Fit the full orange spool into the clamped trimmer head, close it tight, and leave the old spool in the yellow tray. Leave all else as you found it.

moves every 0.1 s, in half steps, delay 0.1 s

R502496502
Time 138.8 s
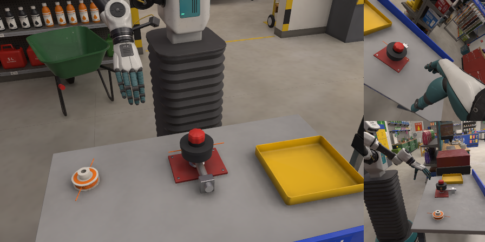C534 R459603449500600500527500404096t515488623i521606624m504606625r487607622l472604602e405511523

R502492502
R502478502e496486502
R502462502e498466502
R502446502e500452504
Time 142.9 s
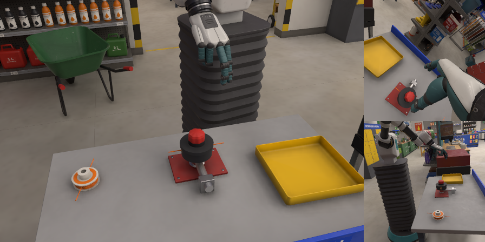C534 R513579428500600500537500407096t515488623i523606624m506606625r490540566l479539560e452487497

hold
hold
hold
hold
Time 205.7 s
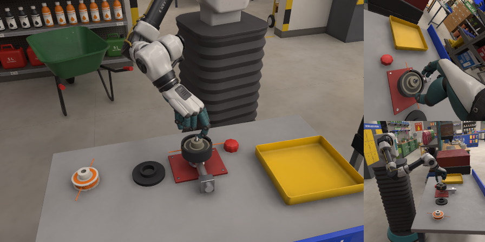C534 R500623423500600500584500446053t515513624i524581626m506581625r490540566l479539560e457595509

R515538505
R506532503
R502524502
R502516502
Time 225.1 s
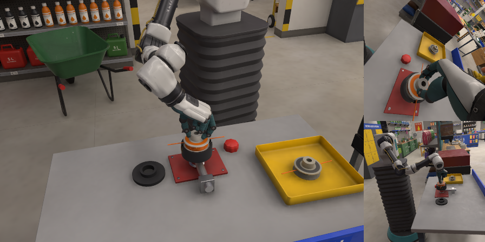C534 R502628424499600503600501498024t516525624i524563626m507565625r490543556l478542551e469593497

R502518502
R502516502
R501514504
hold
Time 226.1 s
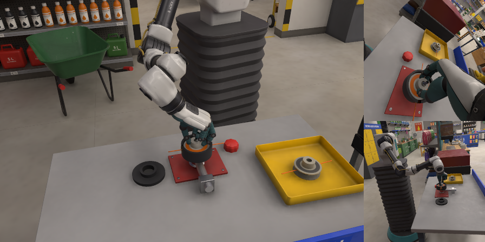C534 R502633424499600503600501498026t515524624i525564626m507566625r490543556l478542551e470594498

R501474504500506500500t500491500i500513500m500510500r500499502l500499501
R500456502498510500500t500490500i499514500m500512500r500496504l501498505
R490442500498514500500t500495500i499509499m500508500r500499505l500499504
R476442498498516500500m500503500r500499503l501498504
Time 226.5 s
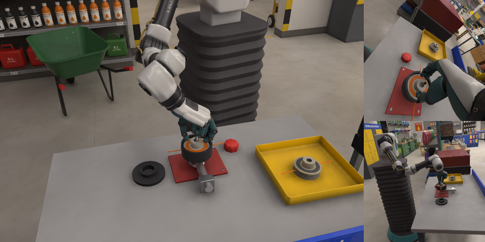C534 R502628424499600502600501493047t515515624i524577626m507577625r490541559l478540554e466592499

R449462490500518500500t500501500r500501504l501499504
R426488484500522500500l501499504
R408512481498524500500r500501503
R406526480498524500500r500500502
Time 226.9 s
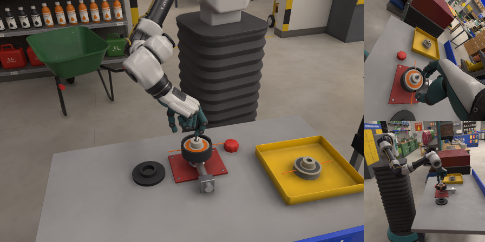C534 R490622421500600502598501479048t515515624i524578625m507578625r490541563l479539558e454586500

R410538481498524500500
R418544483498526502500r500499501
R433552488498522502500r500499501
R451554491498520502500
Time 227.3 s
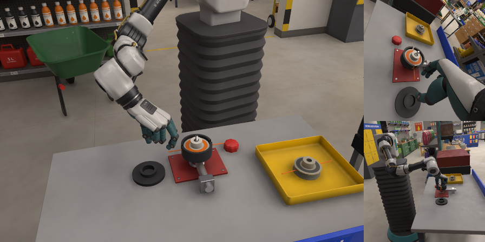C534 R471631417500600501593500462048t515515624i524578625m507578625r490541565l479539559e448583503

R472546495498516500500
R486536499500512500500
R494520501
hold
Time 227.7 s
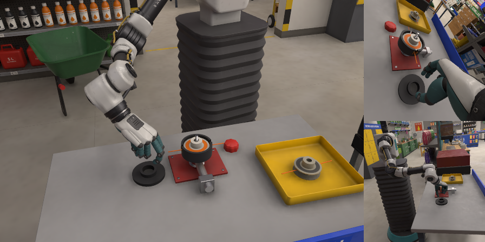C534 R465640416501600501588500453048t515515624i524578625m507578625r490540566l479539559e450585503

R502496500498500502500
hold
hold
R501510504t500493500i500507500m500507500
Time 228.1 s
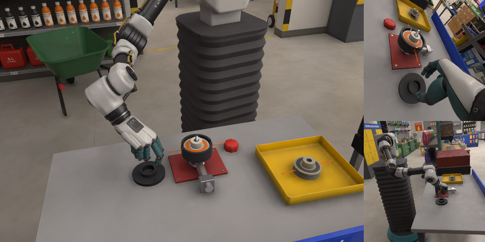C534 R465641415500600500588500453048t515515624i524578625m507578625r490540566l479539559e450585503

R501524504
R502532502
R502530500
R504526503
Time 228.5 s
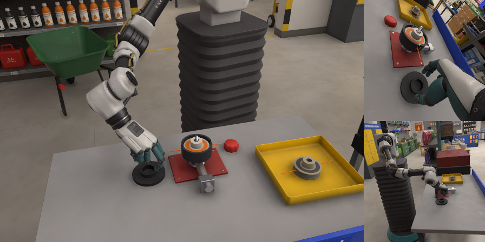C534 R465646415500600500588500453061t515509624i524585625m507585625r490540566l479539559e452587502

R504520503
R502514502
R502508502
hold
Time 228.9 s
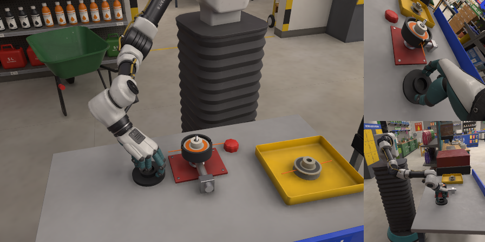C534 R465651415500600500588500453061t515509624i524585625m507585625r490540566l479539559e455588502

R502498502
hold
hold
hold
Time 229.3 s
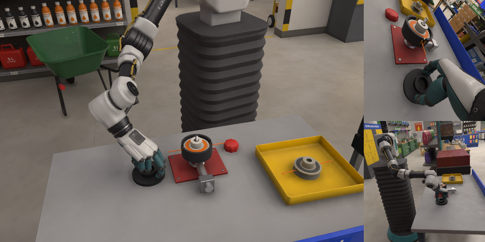C534 R465651415500600500588500453061t515509624i524585625m507585625r490540566l479539559e455588502

Rt500506500i500494500m500495500
hold
Rt500506500m500495500
Rt500504500i500495500m500495500
Rt500504500i500495500m500495500
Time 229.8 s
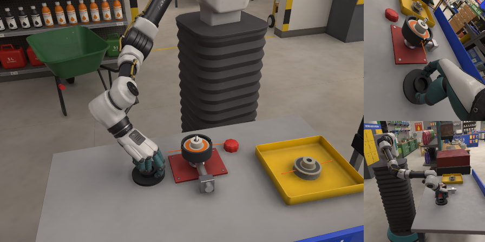C534 R465651415500600500588500453050t515514624i524579625m507580625r490540566l479539559e455588502

Rm500495500
Rt500499500i500496500m500495500
Ri500501500m500495500
Rt500508499i500498500m500497499
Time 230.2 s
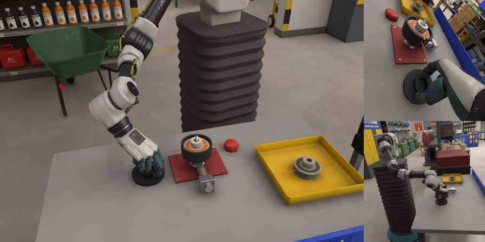C534 R465651415500600500588500453046t515514625i524575625m507575626r490540566l479539559e455588502

Rt502524496i499491499m499493498r500500498l500501498
Rt503536490i498484497m499487495r500500497l501500497
Rt503536489i498483496m499484494l501500497
R502484502t503536489i498481496m500481494r500500497l501501497
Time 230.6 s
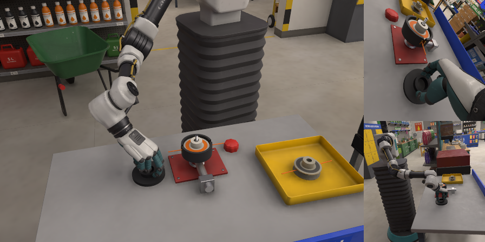C534 R465651415500600500588500453041t516518624i523575625m506575625r490540563l479539557e455588502

R502462502t502535489i498481495r500500497l500500498
R504434503l500500498
R507410505r500500497l500500498
R521400508
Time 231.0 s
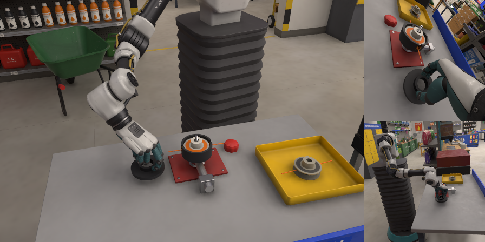C534 R466640415500600500588500453041t515518624i523574625m506574625r490540560l479539554e449585504

R542400514
R568416519r500501498l500501498
R588432520
R602450523
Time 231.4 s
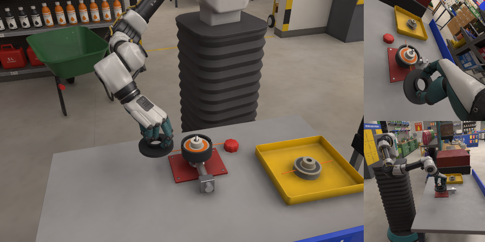C534 R478623419500600499588500453041t515518624i523574625m506574625r490541557l479540552e444582506

R605464524r499501499l500501499
R599484525
R585506522
R560526515r500502499l500501500
